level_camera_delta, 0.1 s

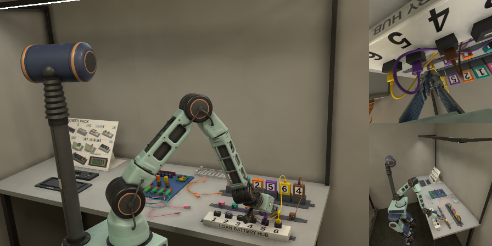R 315 736 1341, 51 58 63, -78 0 63, 5. Base. Camera 1644, -2 26 97, 100 6 0

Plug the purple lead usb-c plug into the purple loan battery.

R500500500500500500495 B500500500
